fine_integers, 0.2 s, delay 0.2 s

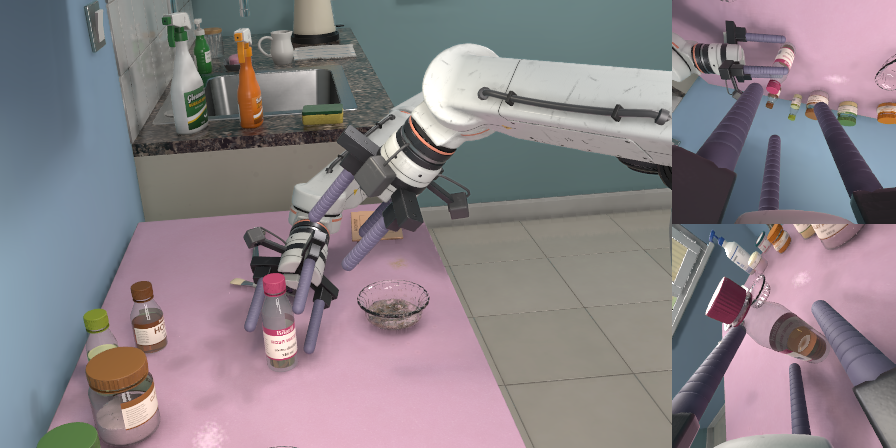R 704 -220 63, 48 81 -35, 86 -51 -1, 89. L 641 -127 231, 44 -45 -77, 19 89 -42, 70. Camera 907 662 615, -28 -87 -40, -94 33 -6
70440,-21988,6274,-19178,-10735,-13165,8873,64098,-12693,23062,1094,25667,-6309,7023

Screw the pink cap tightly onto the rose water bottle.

68878,-24663,9731,-19155,-10727,-13180,9982,64107,-12676,23063,1089,25668,-6310,7023
